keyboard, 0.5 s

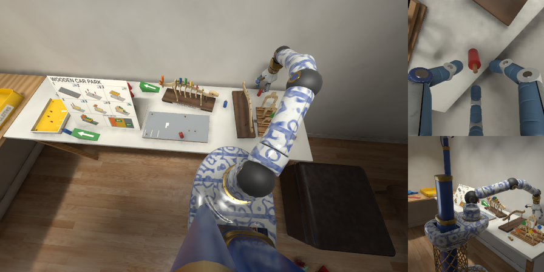R 392 698 661, 4 99 13, -2 -13 99, 46, tips 0 -31 147, 27 15 147, -27 15 147. Base. Camera 784, 0 92 40, 100 0 0

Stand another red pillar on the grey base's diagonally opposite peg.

> d1 f38
